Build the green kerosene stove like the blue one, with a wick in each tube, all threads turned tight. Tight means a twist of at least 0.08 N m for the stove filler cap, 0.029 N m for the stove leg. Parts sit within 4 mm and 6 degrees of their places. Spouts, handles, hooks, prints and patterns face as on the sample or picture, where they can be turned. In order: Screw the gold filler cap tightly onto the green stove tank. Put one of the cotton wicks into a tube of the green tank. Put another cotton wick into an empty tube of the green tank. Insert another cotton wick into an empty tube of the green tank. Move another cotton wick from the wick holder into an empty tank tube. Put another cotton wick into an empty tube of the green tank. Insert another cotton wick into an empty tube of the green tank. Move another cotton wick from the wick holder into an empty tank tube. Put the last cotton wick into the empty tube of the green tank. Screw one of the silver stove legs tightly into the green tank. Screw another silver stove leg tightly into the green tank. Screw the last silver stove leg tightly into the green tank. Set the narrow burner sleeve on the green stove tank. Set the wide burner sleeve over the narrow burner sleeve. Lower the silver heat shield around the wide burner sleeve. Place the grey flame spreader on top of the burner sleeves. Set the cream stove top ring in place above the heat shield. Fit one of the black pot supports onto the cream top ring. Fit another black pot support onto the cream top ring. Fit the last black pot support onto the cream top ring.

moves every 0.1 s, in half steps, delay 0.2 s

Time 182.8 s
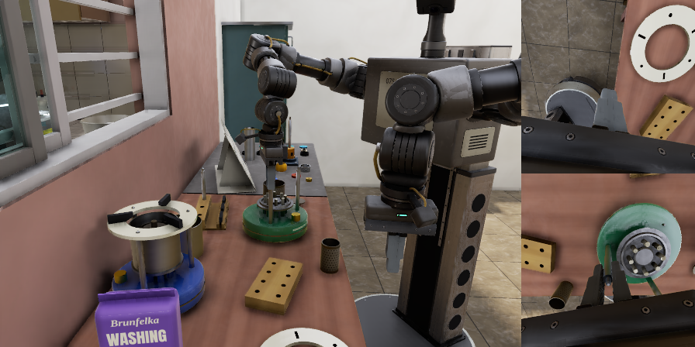C519 R505597503500600500496500600012e499506559 L557596396500600500402500520000e612507379

R504500500500622500500e502496499
R502500499500622500500
R503500498500622500500e498504501
R500500500500622500500e502494499
R501500502500624500500
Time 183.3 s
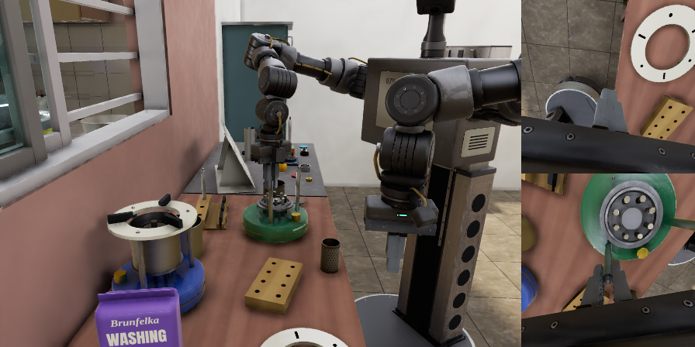C519 R506597503500600500588500548013e499505559 L558596396500600500402500520000e612507379

R501500502500624500500e496510505
R501500502500624500500e499498503
R501500502500624500500e501494502
R503500501500594500500
R502500499500546500500
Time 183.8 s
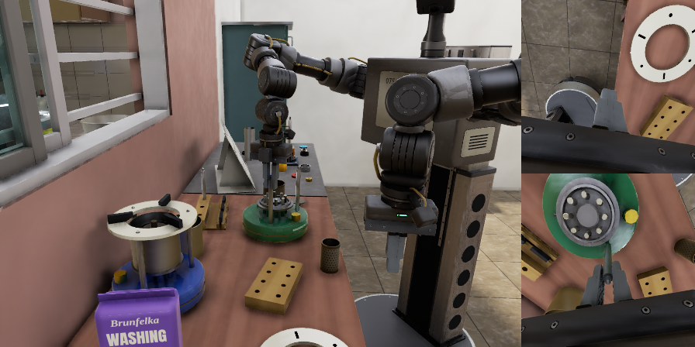C519 R506597503500600500582500443013e499506559 L557596396500600500402500520000e612507379

hold
hold
R500500500498500501507
hold
hold
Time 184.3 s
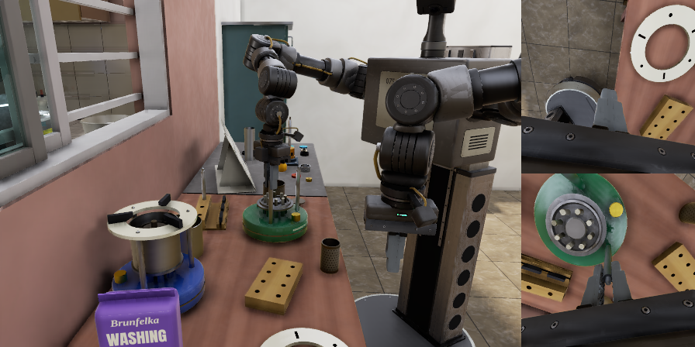C519 R506597503500600500561500421012e499506559 L558596396500600500402500520000e612507379

hold
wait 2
R500498500
R500488500500484500500
R500472500500460500500
R501454502500428500500
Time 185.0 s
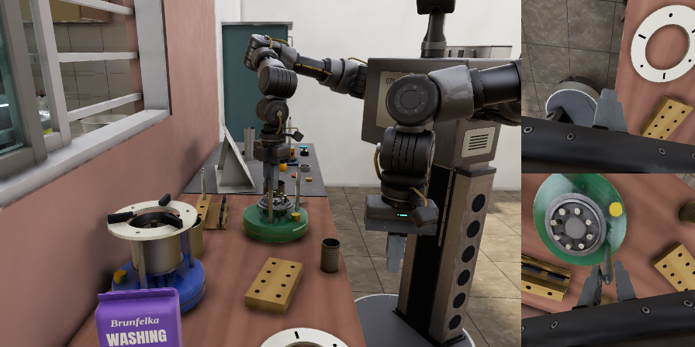C519 R506597503500600500562500421019e499506559 L558596396500600500402500520000e612507379

R501440502500402500500e519440505
R486446515502396499500
R462464539500408500500
R440486559500414500500
R428502571500414500500
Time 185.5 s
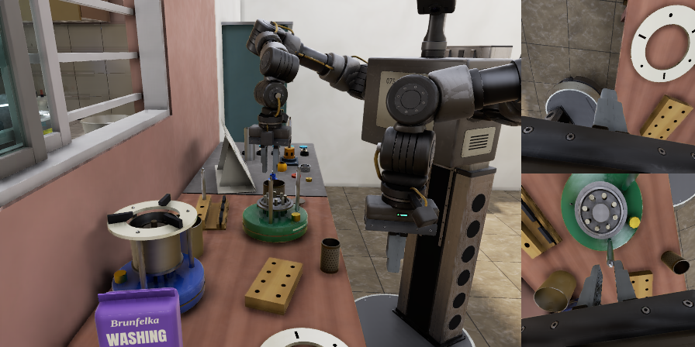C519 R504585505500600500599500483019e502495561 L558596396500600500402500520000e612507379

R424508575500412500500e495490559
R426510574501412502500e498490555
R427510573501412502500e498494552
R427512573500412500500e491514552
R423510574500412500500e488528554
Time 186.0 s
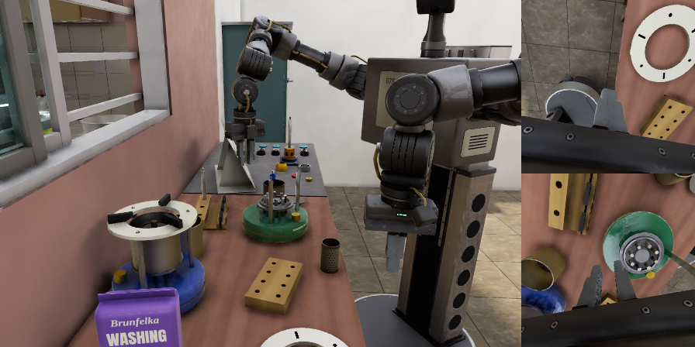C519 R485586523500600500582500558019e501492577 L558596396500600500402500520000e612507379

R422512576501412502500e491526547
R424514575501412502500e494522541
R427512573501412502500e494522534
R427512573501412502500e493526527
R426516572500412500500e492530521
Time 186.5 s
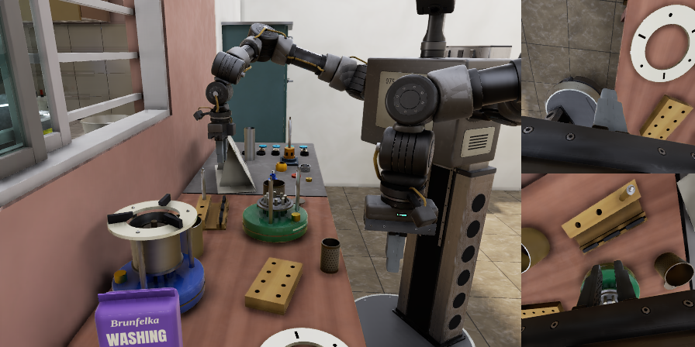C519 R465589543500600500517500599019e498497589 L557596396500600500402500520000e612507379

R435520562500422500500e491532512
R449524551501436502500e492528507
R469522530501460502500e494528506
R485518514501482502500e495522503
R496512505e498508501
